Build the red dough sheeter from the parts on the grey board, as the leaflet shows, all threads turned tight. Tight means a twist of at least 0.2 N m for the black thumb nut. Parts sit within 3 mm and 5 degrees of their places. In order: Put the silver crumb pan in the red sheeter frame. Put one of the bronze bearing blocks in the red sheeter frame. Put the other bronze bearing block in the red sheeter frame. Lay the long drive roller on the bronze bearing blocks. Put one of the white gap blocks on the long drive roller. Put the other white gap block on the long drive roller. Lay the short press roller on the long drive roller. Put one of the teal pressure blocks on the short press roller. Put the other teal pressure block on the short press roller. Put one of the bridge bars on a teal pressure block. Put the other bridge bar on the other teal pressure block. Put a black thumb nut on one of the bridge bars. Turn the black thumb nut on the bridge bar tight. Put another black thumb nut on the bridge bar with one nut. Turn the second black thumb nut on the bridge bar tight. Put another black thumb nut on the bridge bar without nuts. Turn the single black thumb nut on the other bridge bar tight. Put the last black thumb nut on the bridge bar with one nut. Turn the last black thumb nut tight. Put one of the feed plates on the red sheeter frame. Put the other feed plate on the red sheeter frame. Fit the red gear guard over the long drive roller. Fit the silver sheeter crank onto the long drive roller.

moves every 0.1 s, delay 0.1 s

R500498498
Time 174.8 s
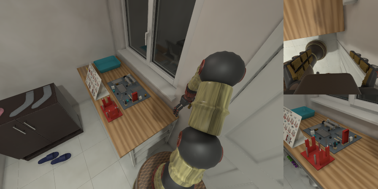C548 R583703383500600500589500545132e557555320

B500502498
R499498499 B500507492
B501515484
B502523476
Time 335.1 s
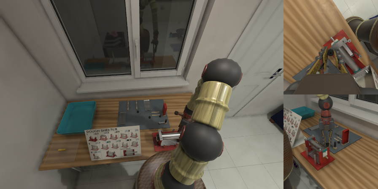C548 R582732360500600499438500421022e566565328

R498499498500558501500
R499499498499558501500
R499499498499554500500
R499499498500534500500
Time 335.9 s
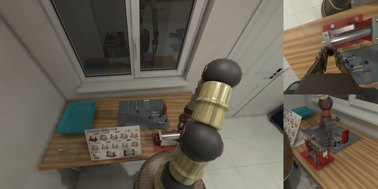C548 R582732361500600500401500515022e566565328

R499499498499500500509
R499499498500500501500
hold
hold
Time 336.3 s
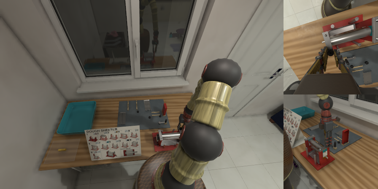C548 R582732361499600499401499515025e566565328

hold
R500498499500496500500
R500498498500476500500
R500498498500454500500
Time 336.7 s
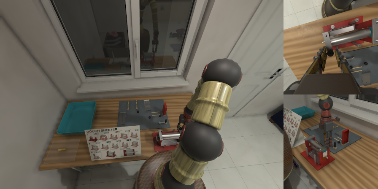C548 R582732360499600499400499508031e566565328

R500498498501444500500
R500498499501442501500
R499499499500441501500
R500499499500441500500
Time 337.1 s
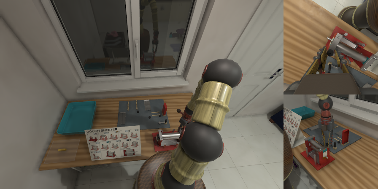C548 R583732360499600499426499432031e566565328

R499499498501441500500
R499498498501442500500
R500498498500442500500
R500498499500441501500
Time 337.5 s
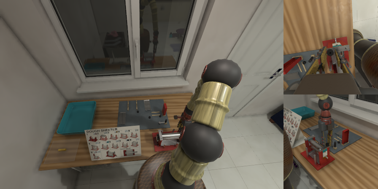C548 R582732360500600499505499400031e566565328

R500498499500441501500
R500498499501442500500
R500498499501442500500
R499498498501441500500
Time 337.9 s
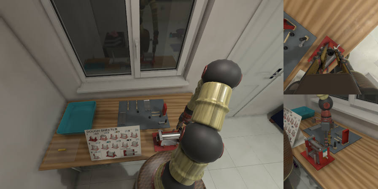C548 R582732360499600499579500439031e566565327

R499499499500441500500
R500499499500442500500
R500499499500442501500
R500498498501442501500
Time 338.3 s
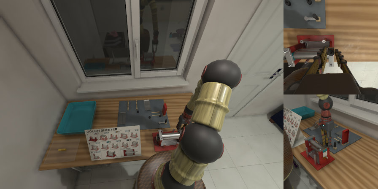C548 R583732360499600499598501522031e566566327

R499498498501441500500
R499498498501441500500
R499499499500441500500
R500499499500442500500
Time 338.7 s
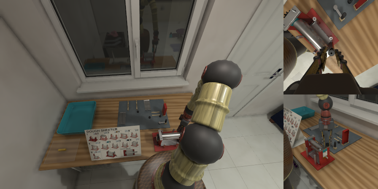C548 R582732360499600499546501589031e566566327

R500498499501442500500
R500498499501446500500
R499498498500466500500
R499498498500487500500
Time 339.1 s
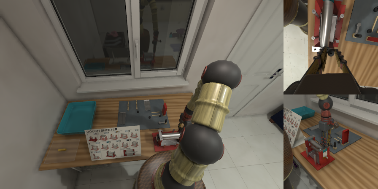C548 R583732360499600499468501595031e565566327

hold
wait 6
R500498498500500500469
hold
hold
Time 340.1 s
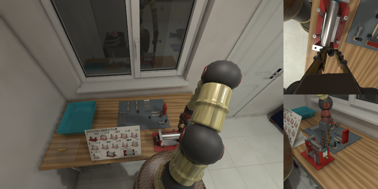C548 R583732360499600499463501593031e565566327

hold
hold
hold
hold
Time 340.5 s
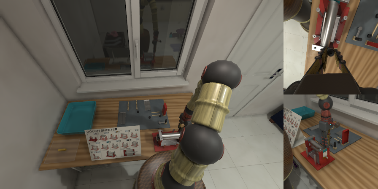C548 R583732360499600499463501593024e566566326

hold
hold
hold
R500498497500513500500
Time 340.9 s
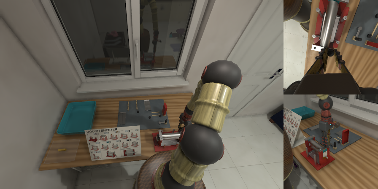C548 R583732360499600499463500593023e566566326

R500498497500536500500
R500498497500553500500
R500498497500558500500
R500498496499559500500
